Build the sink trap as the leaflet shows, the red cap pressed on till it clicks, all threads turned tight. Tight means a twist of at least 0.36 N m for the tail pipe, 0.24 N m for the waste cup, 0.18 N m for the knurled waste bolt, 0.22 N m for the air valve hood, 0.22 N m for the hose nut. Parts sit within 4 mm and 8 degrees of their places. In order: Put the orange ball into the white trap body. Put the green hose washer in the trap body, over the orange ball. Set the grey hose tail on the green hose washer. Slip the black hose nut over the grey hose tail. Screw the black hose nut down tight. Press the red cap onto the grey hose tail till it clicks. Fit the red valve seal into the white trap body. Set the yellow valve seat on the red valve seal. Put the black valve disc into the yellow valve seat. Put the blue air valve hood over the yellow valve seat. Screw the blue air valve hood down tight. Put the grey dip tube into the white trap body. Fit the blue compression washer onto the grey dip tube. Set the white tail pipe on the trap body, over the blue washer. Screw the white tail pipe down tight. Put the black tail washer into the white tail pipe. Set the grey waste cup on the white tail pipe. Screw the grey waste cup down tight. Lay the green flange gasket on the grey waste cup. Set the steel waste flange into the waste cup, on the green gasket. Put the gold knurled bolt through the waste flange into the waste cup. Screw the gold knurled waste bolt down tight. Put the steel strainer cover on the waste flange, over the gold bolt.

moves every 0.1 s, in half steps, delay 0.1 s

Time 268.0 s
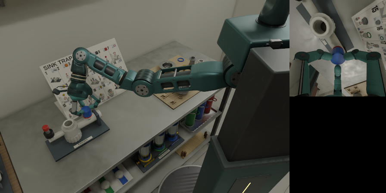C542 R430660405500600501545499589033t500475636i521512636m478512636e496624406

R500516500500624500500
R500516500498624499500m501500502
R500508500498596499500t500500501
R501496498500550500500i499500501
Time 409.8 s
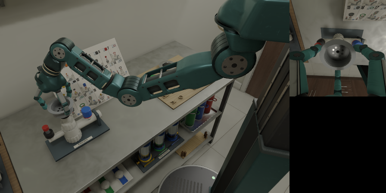C542 R413637391498600499598502518095t500443653i548528653m453527653e485617385

Rm507494500
Rm507494500
Rt500504500i495496500m505495500
R498500499t500501500i498499500m502498500
R498496499t500499500i501500500m499500500
R498490499t500498500i501501500m499501500
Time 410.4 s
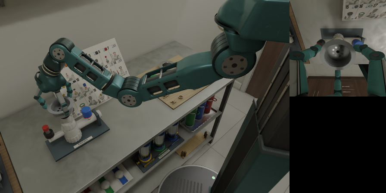C542 R413637391498600499599502516096t500443653i549528653m453527653e485617385

R498484499t500498500i501501500m498501500
R498482499t500498500i502501500m498501500
R498486499
Rm497501500
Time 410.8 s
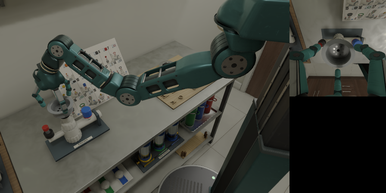C542 R412634391498600499599502516100t500440653i550529653m451529653e484615385

hold
hold
hold
R500502500503452499500t500506500i497498499m504498500
R500502500503402497500
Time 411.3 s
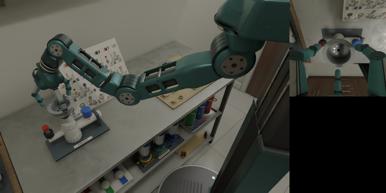C542 R412634391498600499599502516102t500440653i551529653m449530653e484615385

R499500502503380499500i497498500m504498500
R499500502500382500500t500501500i496498500m504498500
R499498502498390499500t500511499i483490498m516491498
R498498499498398499500t500501500i498499500m502499500
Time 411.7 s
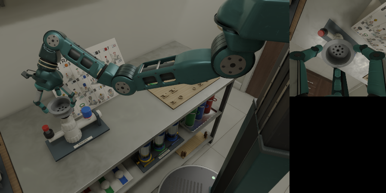C542 R412634391500600501558499581093t500446653i547527653m453527653e480605390

R499506497499426502500t500498500i503502500m497502500
R501520498499466502500
R501524503500514500500
R499522504501560498500m495503501
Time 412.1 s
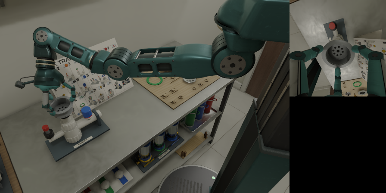C542 R412634390499600500509500600086t500447652i545526652m458525651e476592392

R499522502498588499500m493504502
R500520500499606502500m492505502
R501520498499616502500m491505503
R501520496499622502500m490506503
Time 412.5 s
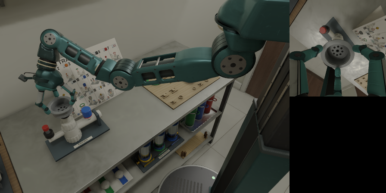C542 R412635391501600501560499580087t500446652i546526652m458524651e480605390

R501518498501614504500
R499508496503574505500m488507503
R499498496503522503500m487507502
R499496496501458503500m492505501
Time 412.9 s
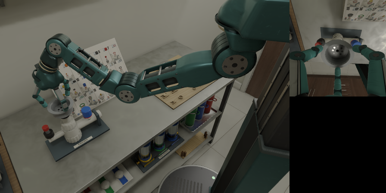C542 R412635391501600499598499519090t500446652i546526652m455526653e483613385

R500494500501410503500t500502500i498499500m498501499
R501498503499386502500t500508499i491495499m509495499
R499498504499382502500t500508499i490494499m511494499
R497498501499390502500t500497500i503502500m499501499
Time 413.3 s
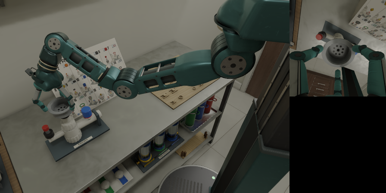C542 R413634390501600500575499567091t500449652i544525652m449530653e481609389

R498500499499396502500i507504501m499501500
R498506499497426501500t500497501i505503501m502499500
R500518500498466499500t500498500i503502500m502499500
R502520501500516500500
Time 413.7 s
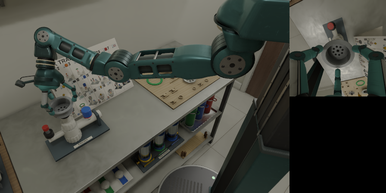C542 R412635390500600500512500599090t500447652i545526652m452528653e476593392

R500516500502560501500
R497512501500588500500
R498508499500604500500m502499500
R501504498500616500500
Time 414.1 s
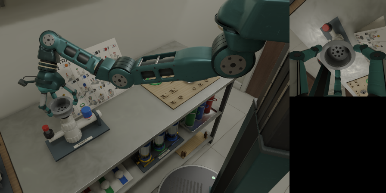C542 R412637391500600500544500590095t500445652i548528652m451528653e479603391

R501502498500622500500i498499501m504498500
R501500498499614502500t500502501
R499488497501574503500m504498500
R498478499501522503500i497498500
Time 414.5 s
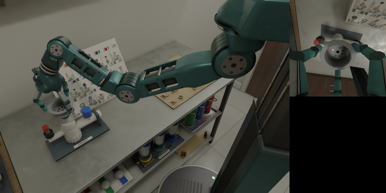C542 R413637391501600500596499528095t500445652i548528653m452528652e484615385

R498482499500458500500t500503500m504498500
R500494500500408500500t500501500m501499500
R499498502500384500500t500500499i500500499m499501500
R499500502499382502500i501500500
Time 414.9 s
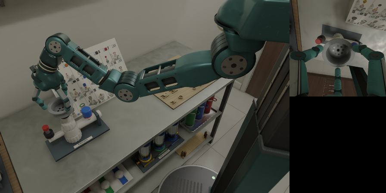C542 R412634390501600500588499548088t500447653i546526653m455526652e482611387

R499500502497388501500
R500500500498396499500t500499500
R498506499500426500500
R501518498499466502500
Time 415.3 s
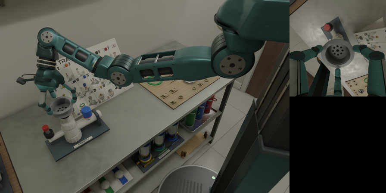C542 R412634391500600500524500597090t500447652i546527653m454526652e477596392

R500522500500516500500
R499516502500560500500
R500514500500588500500
R500514500500604500500m500500501
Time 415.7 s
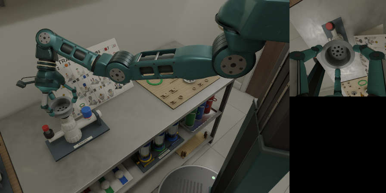C542 R412636391500600500528500596092t500446652i547527653m453527652e478598392

R498512499498616499500
R499508497499622502500t500502500
R501498498501616503500i498499499m503498500
R501486498501574503500t500503500i497498499
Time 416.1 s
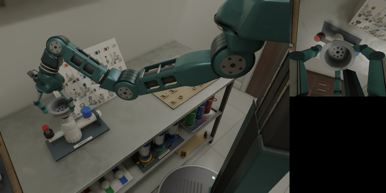C542 R412638391501600500589499547095t500445652i548528653m451528653e483613387

R499478497499520502500i497498500m503498500
R498482499500456500500i496498500m503498500
R499492502500408500500t500501500m501499500
R501498503500384500500t500499500i500500501
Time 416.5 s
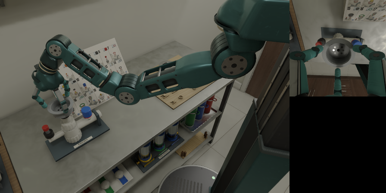C542 R412635390500600500595500530089t500447652i546526652m454526653e483613386

R499500502499382502500i501501500m499501500
R498500499499388502500
R498500499498396499500
R500498500498426499500
